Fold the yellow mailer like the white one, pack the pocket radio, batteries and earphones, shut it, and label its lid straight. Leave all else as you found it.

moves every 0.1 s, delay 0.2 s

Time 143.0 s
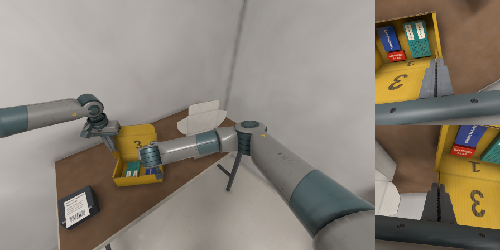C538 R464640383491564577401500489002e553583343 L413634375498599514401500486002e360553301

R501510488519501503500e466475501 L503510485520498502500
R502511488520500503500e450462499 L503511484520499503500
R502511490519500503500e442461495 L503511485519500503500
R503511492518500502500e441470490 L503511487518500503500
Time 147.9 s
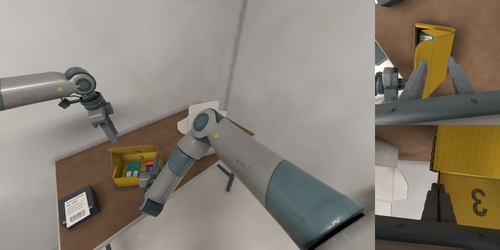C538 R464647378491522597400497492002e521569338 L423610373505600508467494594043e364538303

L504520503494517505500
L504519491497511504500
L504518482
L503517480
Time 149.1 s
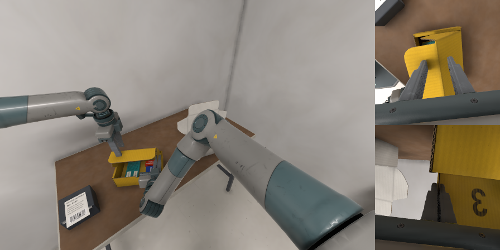C538 R464647378491521597400497491002e520570338 L425626368499600509489491599043e364545305

L500518504496500500500
L500516507492500499500e514506515
L500513508493500499500
hold
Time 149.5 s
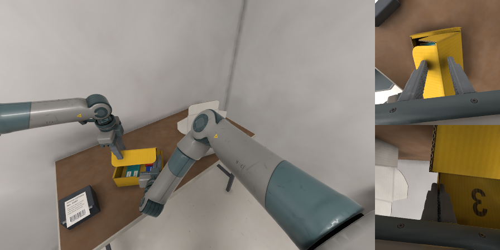C538 R464647378491522597400497492002e521569338 L425632369499600507489492599044e365548306

L501501501500500500500
L501493494505500501500
L502487490507500501500
L502482490
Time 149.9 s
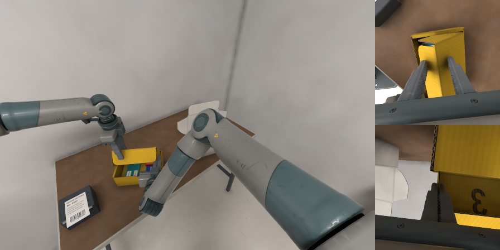C538 R465647378492522597400498492002e520569338 L425633369499600504489496599044e366547307

L502481493502500500500
L502482498499500500500
L501486501498500500500
hold
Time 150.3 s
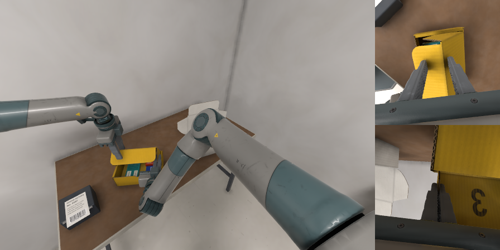C538 R465647378492522597400498492002e521569338 L425627367499600508489492599044e364545305

L501496500499499500500
hold
hold
L501499499500500500500
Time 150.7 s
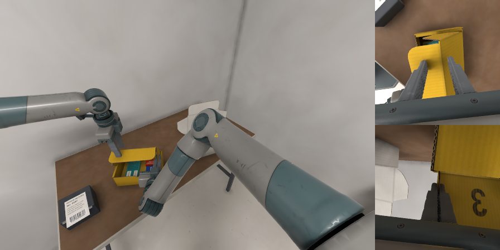C538 R465647378492522597400498492002e521569338 L425626367499600507489493599043e365544305

R501500499500499501538
hold
R501499499
hold
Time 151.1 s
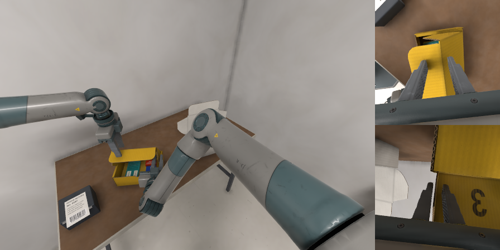C538 R465647378491522597400497492040e521569338 L425626367499600507489493599043e365544305

R501498498
R501496489500502500500
R501493477500503500500
R503491461498502500500
R507490453496501499500e494497498
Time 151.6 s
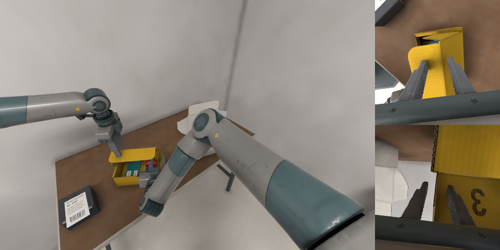C538 R464647375492523597400497493040e520569338 L425626367499600507489493599043e364544305

R513494464490499498500
R517500483484499497500
R521505500480498497500 L502499499
R522508507478498497500
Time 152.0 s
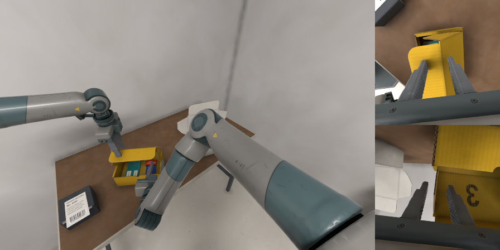C538 R467645364493529595400498493040e521566339 L425625367499600507489493599043e365544305

R520511508480497497500
R517515506482497497500e533483510
R511519503488498498500e521494506 L502504496502501500500
R506521501493499499500e509505502 L502509493504501500500
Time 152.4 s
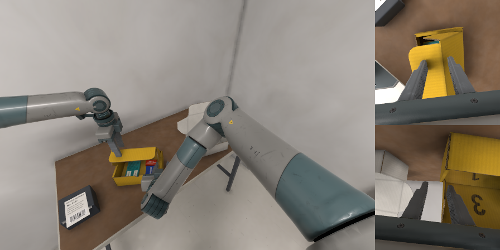C538 R473647366492550586400500491040e534559343 L425625367499600507489493599043e365544305

R503516500 L503516490505501500500
L502520489506500501500
L502520493508500501500
L501518498510500501500
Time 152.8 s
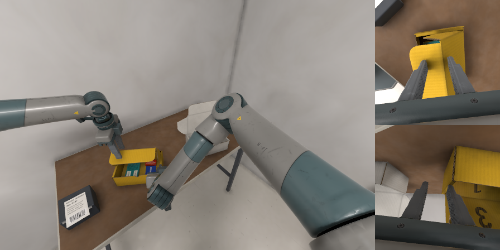C538 R475653367492557582401500490040e536560344 L425628366499599510490490599043e363546303

L501516503508500501500e496507497
L501515506
L500514507503500501500
L500514507503500501500
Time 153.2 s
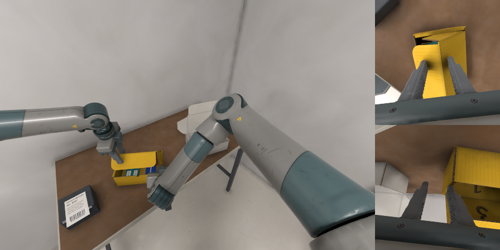C538 R475653367491557582401500490040e536560344 L425635365498598519490480598044e361549302

L500514504509500501500
L500515500514500502500
L501517495519500502500
R501503499 L501518492521500502500
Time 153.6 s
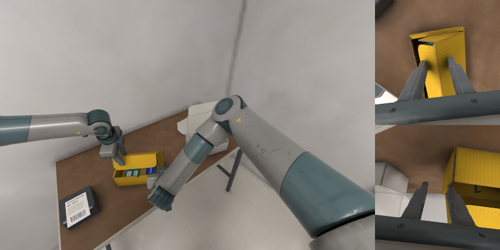C538 R474654367491557582401499490040e536561344 L425640367497596527490473596044e360553302

L502519492521500502500
L502519492520500502500
L502517493518500502500
L502516494515500501500e497523493
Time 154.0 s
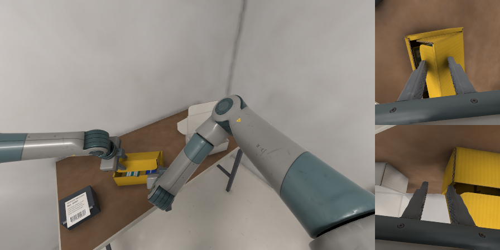C538 R475654367491557582401499490040e536561344 L425646365495589545491454588044e357561297

L502511495510500501500e498515496
hold
hold
hold
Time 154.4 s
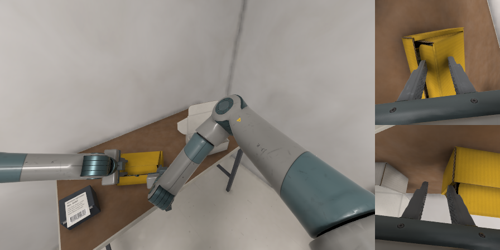C538 R475654367491557582401499490040e537560344 L426650363494580559492440580045e356566295

hold
L501502497492501499515
L501504495485501498500
L500504496479501498500
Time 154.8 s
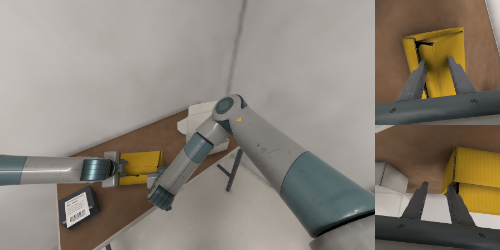C538 R475654367491557582401499490040e537560344 L426650362494580560492440580050e356566295

L501506495476500498500
L501508496474500498500
L502509496474500497500
L501509496475500497500
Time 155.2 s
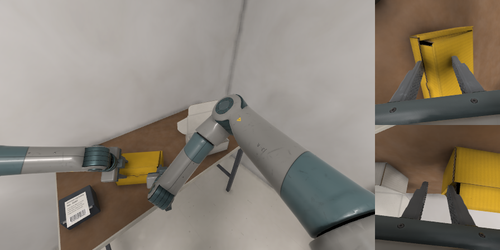C538 R475654367491557582401499490040e536560344 L425652361496593537492463592060e358560299

L502508496475500497500e519492522
L501507497478500498500
L502506498481500499500
L502505499488500499500
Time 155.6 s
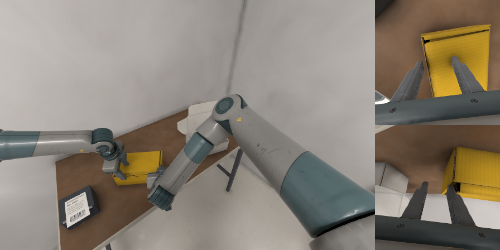C538 R475653367491557582401499490040e536560344 L426655360499599510491490599060e363557305

hold
L501502499
hold
hold
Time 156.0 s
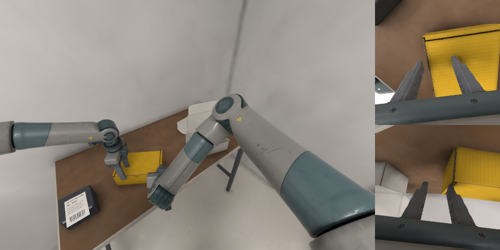C538 R475653367491557582401499490040e536560344 L426656360500600500491500600060e366557308

R502491495 L501489499
R502480490498500500500 L502477501
R496468483495499503500e508475502 L506465510e499491501
R488464476492497508500e506480503 L511461521e513482512
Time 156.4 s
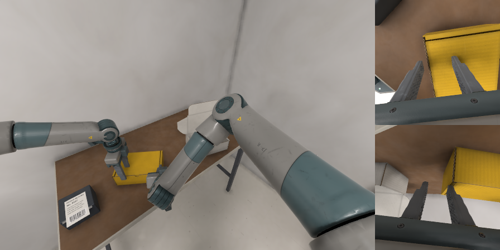C538 R475650365491558581401499490040e537558344 L426652360500600500491500600060e366555307

R480472473488496512500e519478504 L516465532
R474484475485494515500e523490504 L520470541
R472493477482493516500e527498504 L522475547
R470495477482493517500e527501504 L522477547
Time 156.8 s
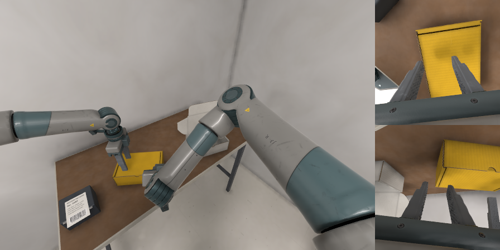C538 R468642358480566572402485486040e542552345 L431642370500600500491500600060e371551312

R469496475482493517500 L519480542
R469496474482493517500 L516483533
R469497474482493517500 L510488520
R469497475482493517500e526517502
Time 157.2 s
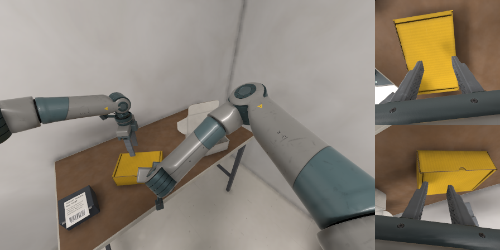C538 R458642350462574556408464484040e550553346 L436636383500600499491501600060e381549320

R469499476482494517500e523522501
R469500476482494517500e521525500 L501499500
R470501475482494517500e520529499
R471502475482493518500e520530498
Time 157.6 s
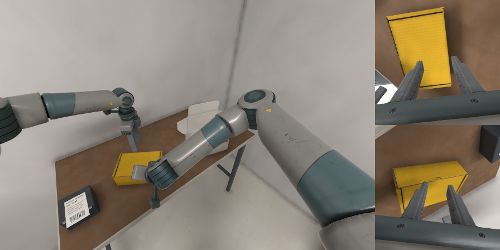C538 R449641343447575540416447487040e557559346 L437635385500600500491500600060e383548321

R471502475482493518500
R471502475482493518500e517542494
R471502475482493517500e516551491
R471503475483493517500e512549490
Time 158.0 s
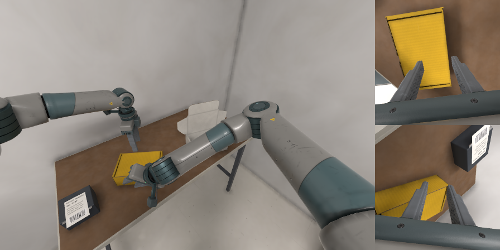C538 R439642336431569521429430494040e562570346 L437635385500600500491500600060e383548321

R471504475483494518500e507547489
R471505475483494518500e503546487
R472507475482494518500e499543487
R472507476482494517500e493536488
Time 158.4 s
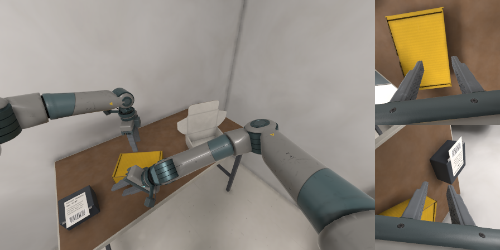C538 R429644328418557503443418504040e565585342 L437635385500600500491500600060e383548321

R472508476482493517500
R473509476482493517500
R473510476482494517500
R474510477483494517500
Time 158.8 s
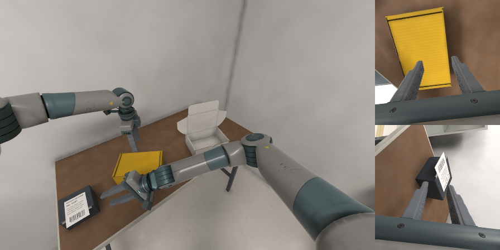C538 R419647320409539487459411518040e561595339 L437635385500600500491500600060e383548321

R478508481486495514500
R484505485489496511500
R491502490
hold
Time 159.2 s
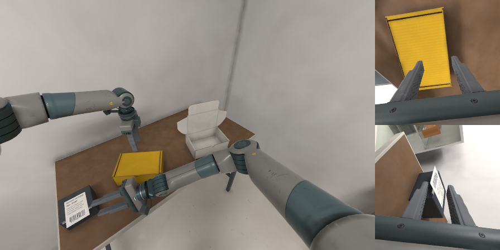C538 R411650314405521476472409531040e552600336 L437635385500600500491500600060e384548321

R500500498499500501500
hold
R501499499
hold
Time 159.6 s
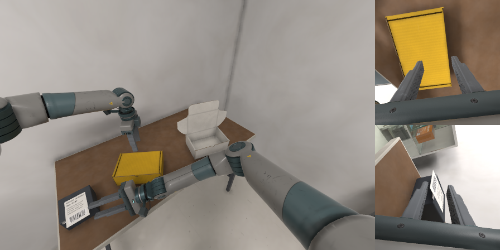C538 R410650313405517475474410534040e550601336 L437635385500600500491500600060e384548321

R496500497500500500514
R487501495
R477503493
R470504491
R469505491
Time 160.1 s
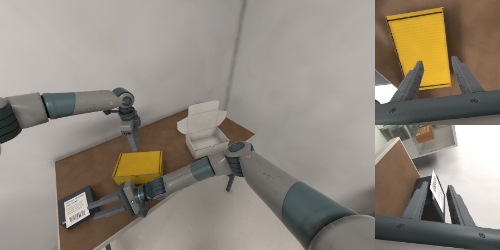C538 R408651313405517474474410534040e547602335 L437635385500600500491500600060e383548321

R472504491e471506490
R480502493
hold
R497500498
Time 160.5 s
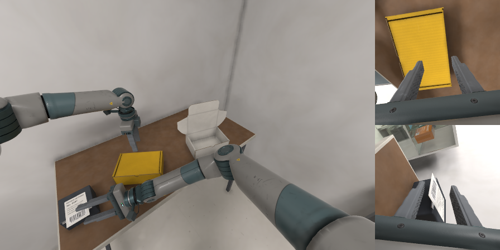C538 R397653310405517474474410534054e538604332 L437635385500600500491500600060e384548321

hold
hold
hold
R501498499500500500460
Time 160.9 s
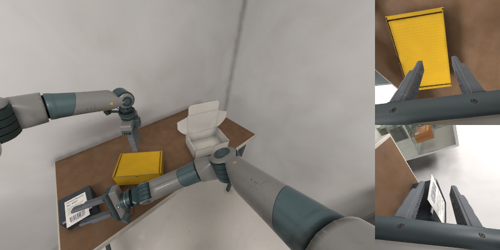C538 R396653310405517474474410534054e537604331 L437635385500600500491500600060e384549321

R501498499500500500460
R501498499500500500460
R501499499501500501481
hold
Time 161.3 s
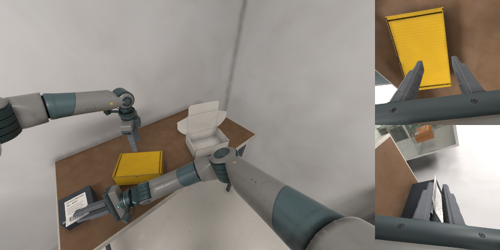C538 R396653310405517474474410534009e537604332 L437635385500600500491500600060e384549321

hold
R501499499500500500500
hold
hold
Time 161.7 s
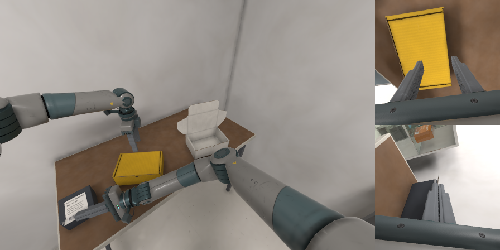C538 R396653310405517475475409534000e537605331 L437635385500600500491500600060e384549321

hold
R504490495 L502497500500500500460
R507479491 L502495501500500500460
R511463487 L502494501500500500460
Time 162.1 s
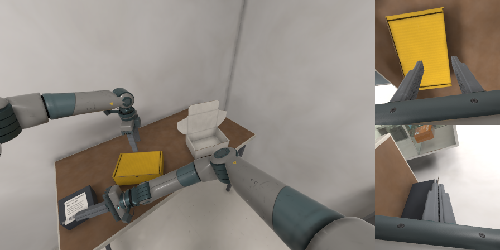C538 R396653310405517475475409534000e537604331 L437635385500600500491500600049e384549321

R514452490500501500500 L502495500500500500480
R520452506500504500500 L502497499
R527460526500508500500
R534471544500512501500
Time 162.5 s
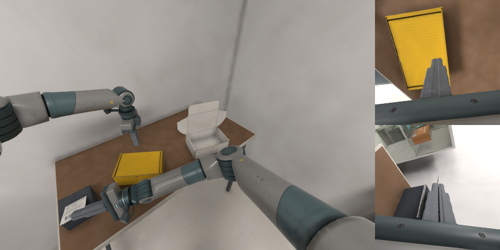C538 R400640307405518476475409534000e545604334 L437634386500600500491500600000e384548321

R537480554500514501500
R538487559500515501500e547517492
R538491561500516501500e543515491
R538494561500516500500e540514490
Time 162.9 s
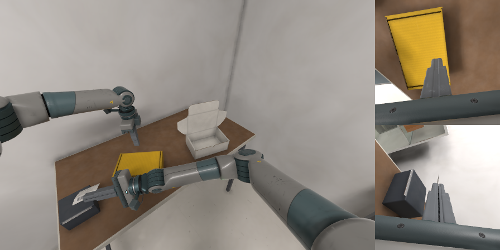C538 R412632325402517492481409538000e561609332 L437634386500600500491500600000e384548321

R538497561500516500500e537515488
R539499561500516500500e533514487
R539502561500516501500
R539503561500516501500
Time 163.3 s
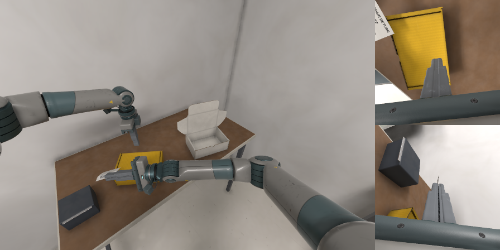C538 R424631346402518509487409541000e573613328 L437634386500600500491500600000e384548321

R538505559500515501500
R533504551500513500500
R526503540500511500500
R516501524
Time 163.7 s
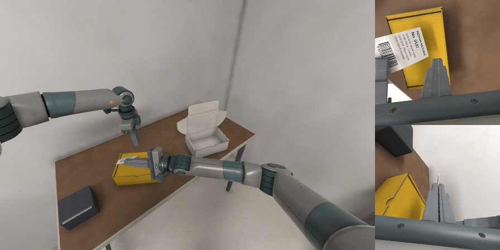C538 R436633364405517524494410542000e581618324 L437634386500600500491500600000e384548321

hold
hold
hold
hold
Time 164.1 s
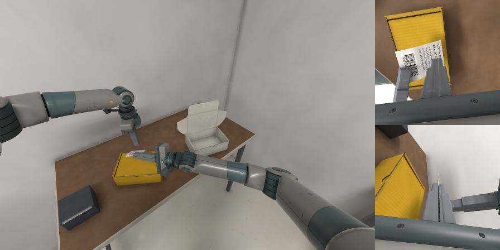C538 R439633369406517528496410542000e583620322 L437634386500600500491500600000e384548321

hold
hold
hold
R500499498
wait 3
R500506499
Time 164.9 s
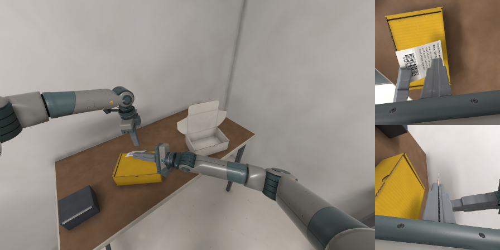C538 R438633369406517528496410542000e583620322 L437634386500600500491500600000e384548321

R500515498 L501501499
R499522496 L500511498
R500524493 L500524496
R501524490 L499539495
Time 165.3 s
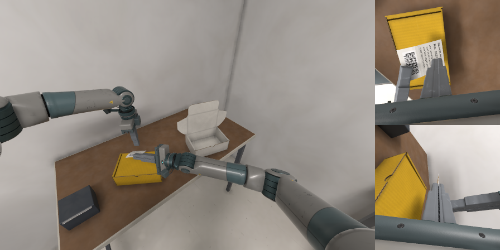C538 R438638368406517528496410542000e582621321 L437635386500600500491500600000e384548321

R502525488 L499547494e504524503
R501524488 L499545495
R501522490 L500537496
R501515493 L501528498
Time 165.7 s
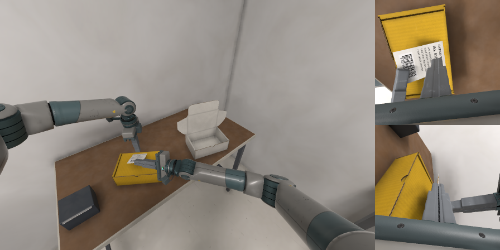C538 R438646365406517528496410542000e582626317 L437650384500600499491501600000e384555322

L500521498
L501513499
hold
hold
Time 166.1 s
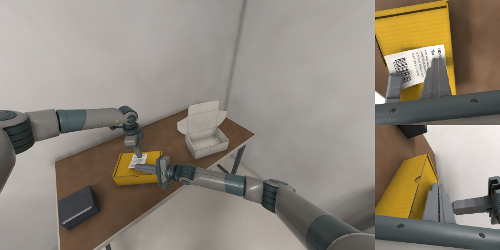C538 R438650364406517529496410542000e581628315 L437656384500600500491500600000e385559323

hold
R500499498500500500513
hold
hold
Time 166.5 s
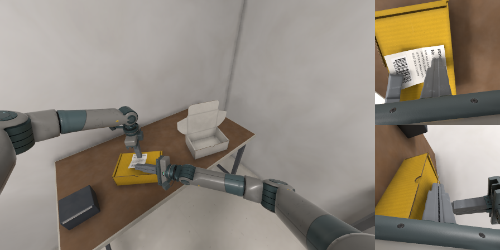C538 R438650365406517529496409542011e581628316 L437656385500600500491500600000e385559323

R501498500
hold
hold
R501497496
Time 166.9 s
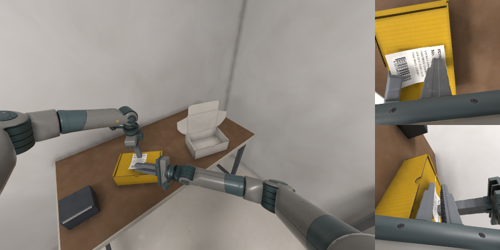C538 R438649365406517529496409542013e581628316 L437656385500600500491500600000e385560323

R501495490
R504491482
R509488476
R518486472 L500500498
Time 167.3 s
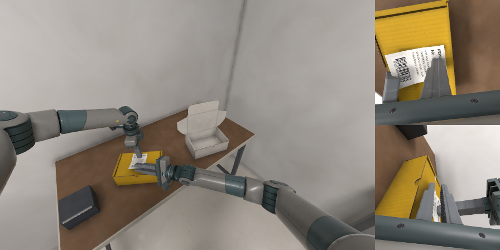C538 R439648361406517529496409542013e582630314 L437656385500600500491500600000e385560323

R528485471 L501492497
R532486474 L502488488
R530488478 L503487473
R522491484 L503494467
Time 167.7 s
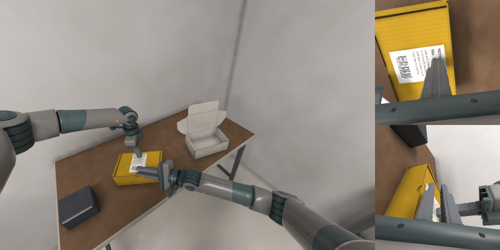C538 R447644352406518529496410543013e589635305 L437654383500600500491500600000e384559322

R512494490 L503508472
L501515484
L501514494
L501502498
